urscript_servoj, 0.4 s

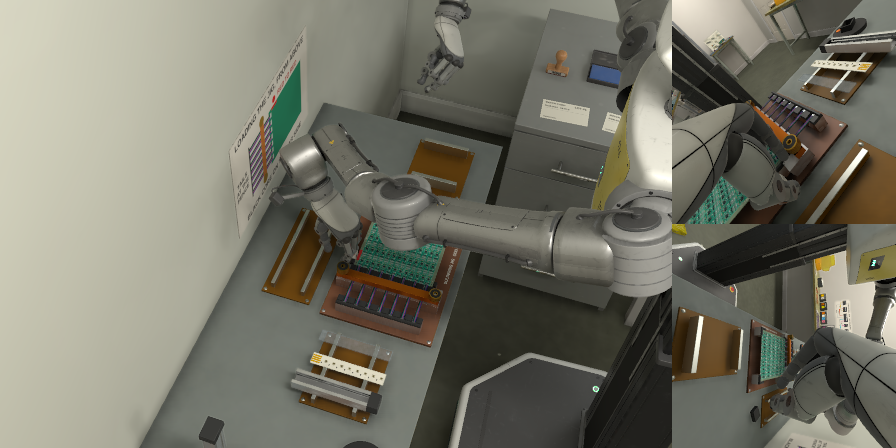R joints 31 87 -45 97 142 -68 -147, 513 -426 211, 48 43 -76, -67 74 0, 3, tips 16 37 135, 17 65 136, 7 47 80, -11 43 71. L joints 74 3 -85 43 102 -102 -148, 600 5 69, 0 1 -100, 93 -38 0, 17, tips 14 -26 134, 16 -71 134, 7 -47 80, -11 -44 71. Torso joints 821. Base. Camera 318 1043 1465, 17 -62 -77, -96 -28 1
servoj([0.5420, 1.5146, -0.7799, 1.6951, 2.4813, -1.1826, -2.5651]) # right
rq_move(248) # right
set_thumb([0.016, 0.037, 0.135]) # right
set_index([0.017, 0.065, 0.136]) # right
set_middle([0.007, 0.047, 0.080]) # right
set_ring([-0.011, 0.043, 0.071]) # right
servoj([1.2863, 0.0528, -1.4844, 0.7493, 1.7746, -1.7760, -2.5917]) # left
rq_move(214) # left
set_thumb([0.014, -0.026, 0.134]) # left
set_index([0.016, -0.071, 0.134]) # left
set_middle([0.007, -0.047, 0.080]) # left
set_ring([-0.011, -0.044, 0.071]) # left
set_torso([0.821])
set_base([0.000, 0.000, 0.0000])

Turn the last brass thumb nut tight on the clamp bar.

servoj([0.5422, 1.5135, -0.7801, 1.6927, 2.4811, -1.1842, -2.5656]) # right
rq_move(247) # right
set_middle([0.006, 0.047, 0.079]) # right
set_ring([-0.011, 0.043, 0.070]) # right
servoj([1.2407, 0.2304, -1.4311, 0.9678, 1.8565, -1.6848, -2.2965]) # left
rq_move(206) # left
set_index([0.015, -0.077, 0.135]) # left
set_base([0.000, 0.000, 0.0003])
